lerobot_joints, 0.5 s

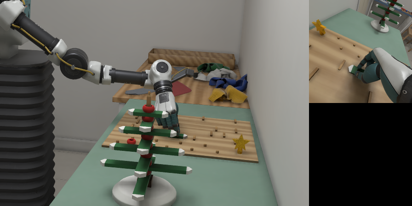R joints 49 -6 40 -45 -80 116, 651 -287 30, 33 -6 -94, -16 -99 0, 2, tips 15 33 124, 16 57 125, 7 44 68, -10 40 60, -21 39 54. Torso joints 304. Base. Camera 507 -1669 513, 4 96 -27, 100 -3 5
{"j1.pos": 49.2, "j2.pos": -5.7, "j3.pos": 40.1, "j4.pos": -45.4, "j5.pos": -79.9, "j6.pos": 115.7, "grip.pos": 2, "thumb_x.pos": 15.5, "thumb_y.pos": 33.4, "thumb_z.pos": 124.3, "index_x.pos": 16.1, "index_y.pos": 57.1, "index_z.pos": 125.2, "middle_x.pos": 6.6, "middle_y.pos": 43.9, "middle_z.pos": 67.7, "ring_x.pos": -9.8, "ring_y.pos": 40.0, "ring_z.pos": 60.0, "little_x.pos": -20.8, "little_y.pos": 39.3, "little_z.pos": 54.2, "t1.pos": 304.3, "forward.pos": 0.0, "left.pos": 0.0, "turn_left.pos": 0.0}

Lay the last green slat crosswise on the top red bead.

{"j1.pos": 46.4, "j2.pos": -4.1, "j3.pos": 57.8, "j4.pos": -42.2, "j5.pos": -86.1, "j6.pos": 100.4, "grip.pos": 0, "thumb_x.pos": 15.5, "thumb_y.pos": 40.8, "thumb_z.pos": 122.3, "index_x.pos": 17.1, "index_y.pos": 49.5, "index_z.pos": 123.2, "middle_x.pos": 6.6, "middle_y.pos": 45.0, "middle_z.pos": 63.4, "ring_x.pos": -9.8, "ring_y.pos": 41.4, "ring_z.pos": 57.1, "little_x.pos": -21.2, "little_y.pos": 40.9, "little_z.pos": 51.4, "t1.pos": 304.3, "forward.pos": 0.0, "left.pos": 0.0, "turn_left.pos": 0.0}
